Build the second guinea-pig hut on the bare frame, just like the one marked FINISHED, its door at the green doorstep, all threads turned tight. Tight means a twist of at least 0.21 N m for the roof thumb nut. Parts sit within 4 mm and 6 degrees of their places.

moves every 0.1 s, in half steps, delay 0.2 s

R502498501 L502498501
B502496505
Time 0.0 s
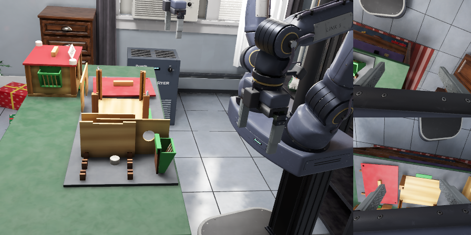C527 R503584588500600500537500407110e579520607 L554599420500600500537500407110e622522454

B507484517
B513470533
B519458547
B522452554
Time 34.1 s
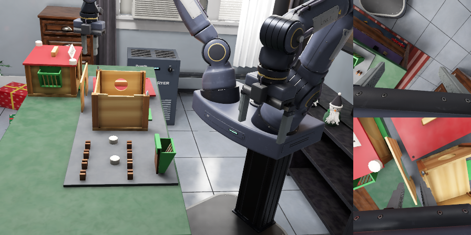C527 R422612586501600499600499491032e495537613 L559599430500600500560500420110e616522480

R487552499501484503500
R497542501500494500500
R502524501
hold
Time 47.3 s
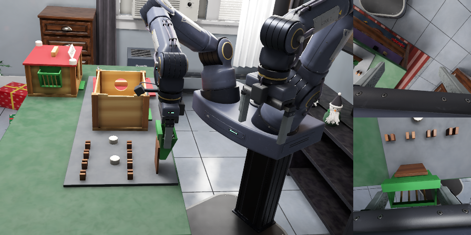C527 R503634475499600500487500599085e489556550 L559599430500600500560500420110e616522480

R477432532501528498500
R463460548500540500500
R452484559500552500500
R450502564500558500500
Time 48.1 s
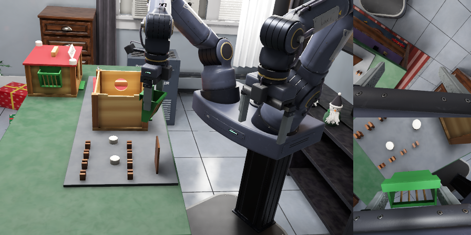C527 R490614490499600500536500593085e490543568 L559599430500600500560500420110e616522480

R451508562500556500500e497490548
R450510564500556500500
R450510564500556500500
R450508564500558500500
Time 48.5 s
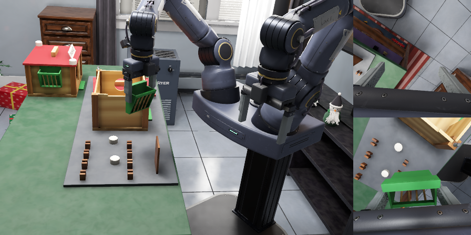C527 R479616504500600500571500570085e489540580 L559599430500600500560500420110e616522480

R453510561500556500500
R457520556500550500500
R463532546500542500500
R476536529502526501500
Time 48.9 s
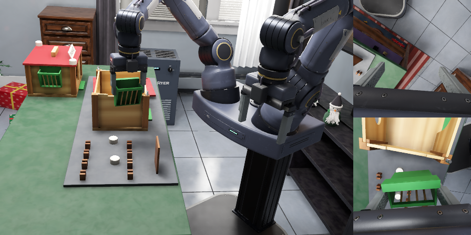C527 R468619517500600500594500534085e491537589 L559599430500600500560500420110e616522480

R491534514500512500500
R500520504
R501508503
hold
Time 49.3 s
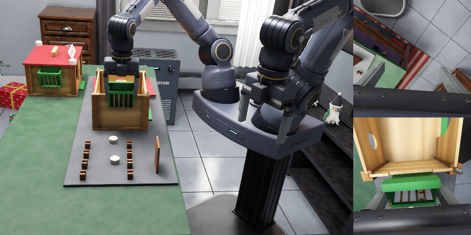C527 R463626523500600500599500514085e490538591 L559599430500600500560500420110e616522480

hold
R501514503
R500528504
R500528506
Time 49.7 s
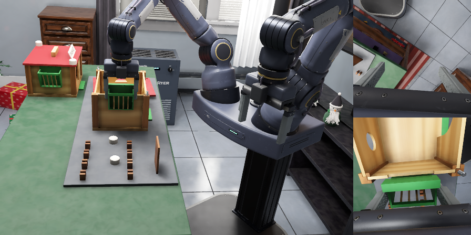C527 R463628524500600500599500513085e490538591 L559599430500600500560500420110e616522480

R500518506499500502500
R500516504
R501516503
R501516503
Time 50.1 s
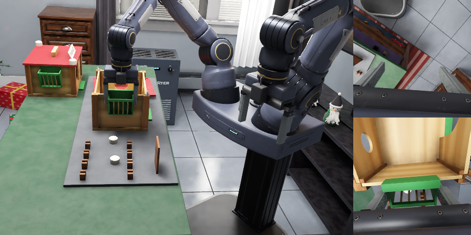C527 R463633524500600500599500513085e488540590 L559599430500600500560500420110e616522480

R501516503
R502514501
R502512501
R502506501
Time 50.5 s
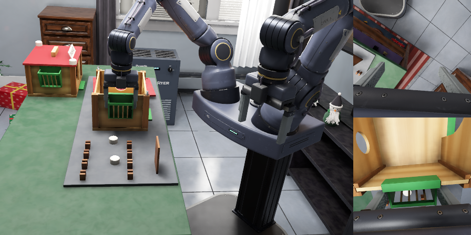C527 R462637525500600500599500513085e487541589 L559599430500600500560500420110e616522480

hold
hold
R501502503500500500519
hold
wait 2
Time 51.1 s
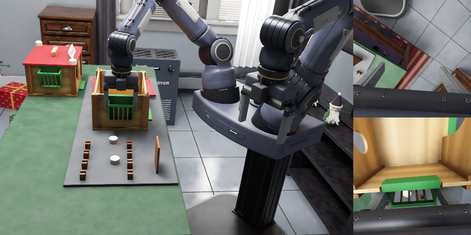C527 R463638524500600500599500513085e487542589 L559599430500600500560500420110e616522480

hold
hold
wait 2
R500472500
R500444500
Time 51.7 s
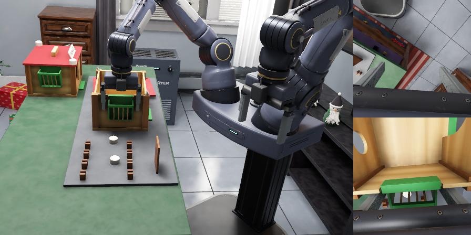C527 R463639525500600500599500513104e487542589 L559599430500600500560500420110e616522480

R501416503e523478519
R502400505500502500500e527474523
R501394515500506500500
R498394527500512500460
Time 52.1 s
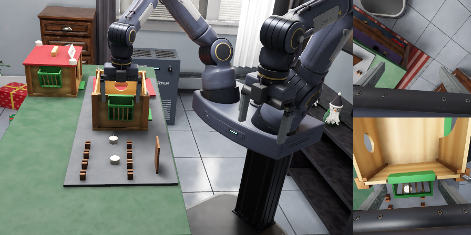C527 R462628525500600500599500513104e490538591 L559599430500600500560500420110e616522480

R496406550500520500460
R494420571500530500460
R491446591500538500500
R491472603501544498460
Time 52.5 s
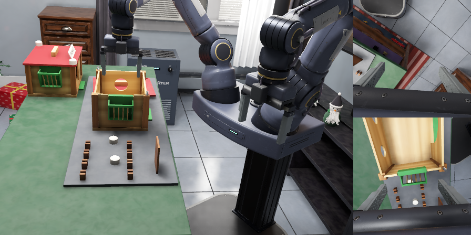C527 R462606530499600500600501504104e499531598 L559599430500600500560500420110e616522480

R490496610501548498460
R490510612500548500500
R490520610502546501500
R489524607502546501500
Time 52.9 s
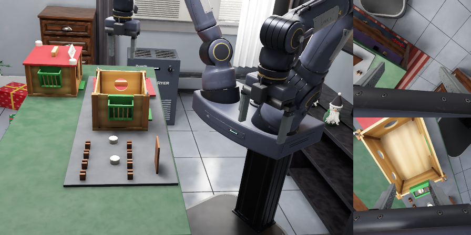C527 R459599551500600500596500473064e511525609 L559599430500600500560500420110e616522480

R488526609500548500500
R489524607500546500500
R491524608500546500500
R491526608500546500500
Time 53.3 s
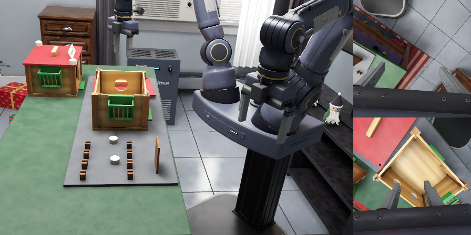C527 R457604575500600500581500441048e521523614 L559599430500600500560500420110e616522480

R490530605500546500500
R490536605500546500500
R490548599500542500500
R492560589502538501500
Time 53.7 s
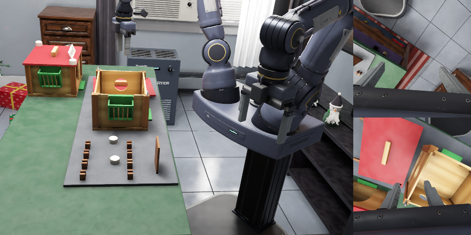C527 R454610598500600500556500417048e525522616 L559599430500600500560500420110e616522480

R494576573502532501500
R496588561500526500500
R499596542500516500500
R499592525502510501500e450530519
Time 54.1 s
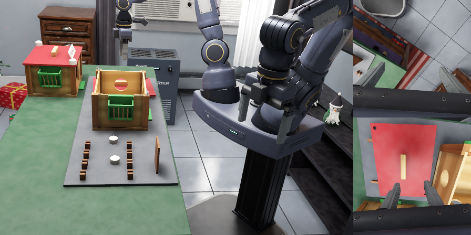C527 R452623616500600500530500405048e519524617 L558599430500600500560500420110e616522480

R500574511
R502548505
R502524501499500502500
hold
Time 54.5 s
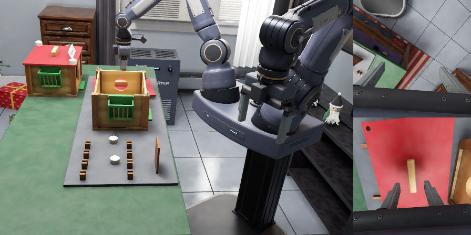C527 R451643623501600500521500402048e508530620 L558599430500600500560500420110e616522480

hold
hold
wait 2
R503498499
hold
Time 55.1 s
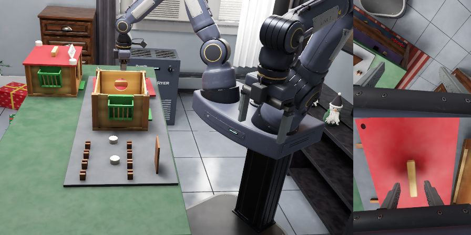C527 R451646623500600500521500402048e507531621 L558599430500600500560500420110e616522480

hold
hold
R502514501
R504528501
R504536501
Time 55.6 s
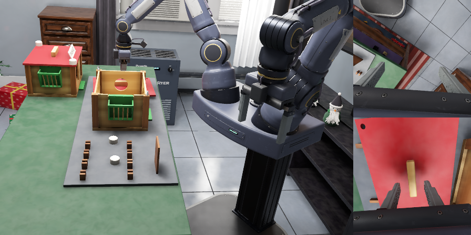C527 R452646623500600500521500402048e507531621 L558599430500600500560500420110e616522480

R504534500500500500460
R503528499500500500460
R502520501500500500460
hold
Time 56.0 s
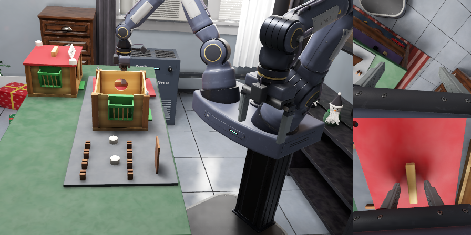C527 R452653623500600500521500402048e503534622 L558599430500600500560500420110e616522480

R502502501500502500460
R502498501500502500472
hold
hold
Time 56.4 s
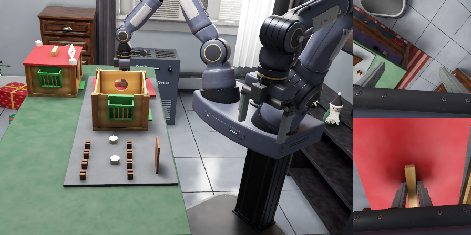C527 R452656623500600500521500402018e501536622 L558599430500600500560500420110e616522480

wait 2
R502474501
R502448501
R500420500
R503402499
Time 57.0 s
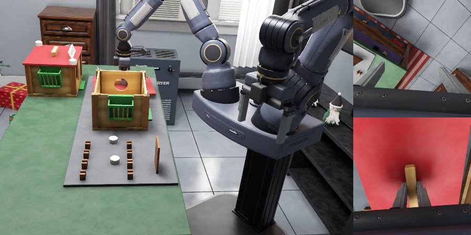C527 R452653623501600500521500402018e502535622 L558599430500600500560500420110e616522480

R503392499
R503394499
R500394500
R501396498502498501500
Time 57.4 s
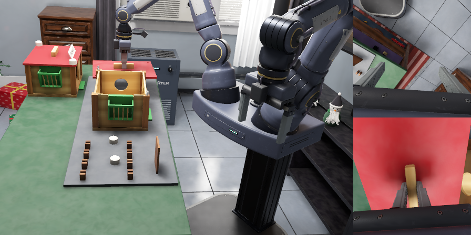C527 R452632623500600500520500402018e513527619 L559599430500600500560500420110e616522480

R504414484500488500500
R506440468500478500500
R506468445500464500500
R509490426500450500500
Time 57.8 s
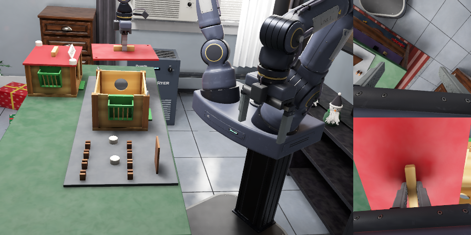C527 R452613620501600500526500404018e523523617 L559599430500600500560500420110e616522480

R511502416500442500500
R511502416499442502500
R511504414497444501500
R511502416498444499500
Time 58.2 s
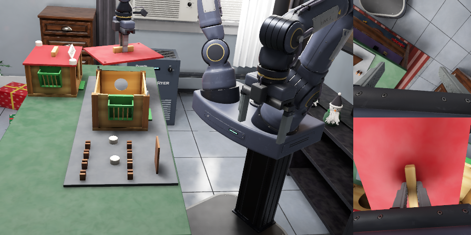C527 R454611604500600501560500420018e525522616 L558599430500600500560500420110e616522480

R509502416500442500500
R509502414500440500500
R511504414500442500500
R511504414500444500500
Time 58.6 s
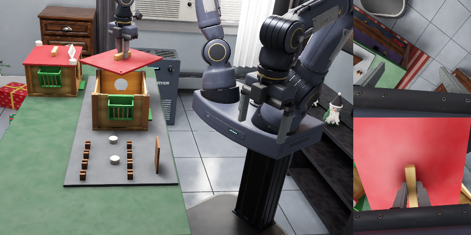C527 R455612586500600500588500453018e522522615 L558599430500600500560500420110e616522480

R509502414498444499500
R510500418497446501500
R508500434499456502500
R507500453500468500500e471514493
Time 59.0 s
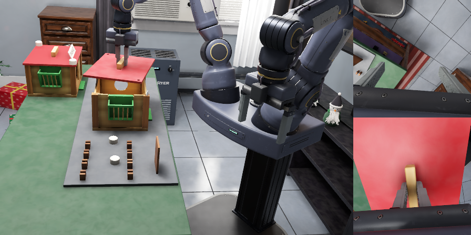C527 R457614568501600500600500493018e515524613 L558599430500600500560500420110e616522480

R505498476498484499500
R502498494
R502498501500500500500
hold
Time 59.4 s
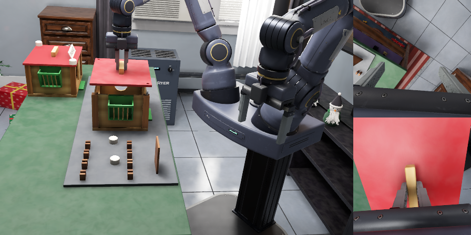C527 R458614559500600500599500513018e510527611 L558599430500600500560500420110e616522480

hold
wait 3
R503496503500498500500
hold
hold
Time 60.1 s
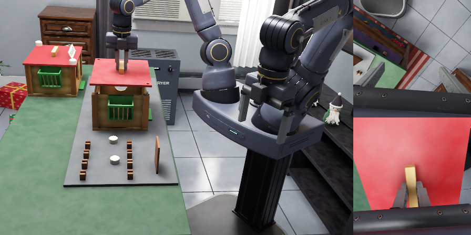C527 R458614559500600500599500513018e509527611 L559599430500600500560500420110e616522480

R502498501
hold
R500506500
R497518501
R497524501
R499518502
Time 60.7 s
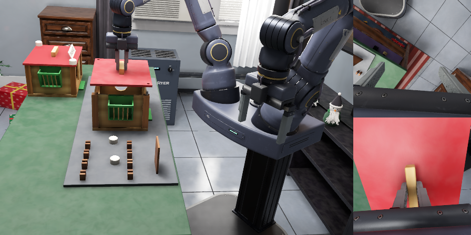C527 R458615559500600500599500514018e509527611 L559599430500600500560500420110e616522480

R501514503
R501514503
R502514501
R502516501
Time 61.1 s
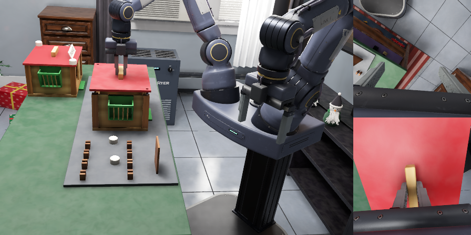C527 R457620559500600501599500514018e507528610 L559599430500600500560500420110e616522480

R502512501499500502500
hold
hold
R502500501500500500530
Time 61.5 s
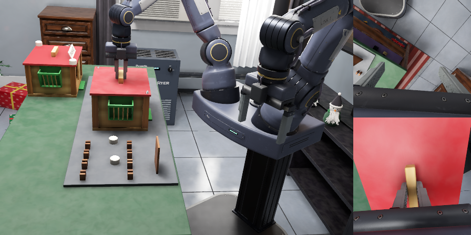C527 R458623559500600500599500514018e506529610 L558599430500600500560500420110e616522480

hold
hold
hold
R501500503
hold
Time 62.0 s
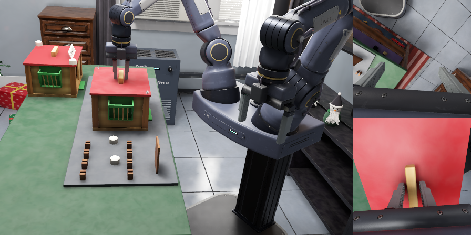C527 R458623559500600500599500514037e505529610 L559599430500600500560500420110e616522480

hold
hold
R503476499
R502454494502500501504
R503452475504500501500
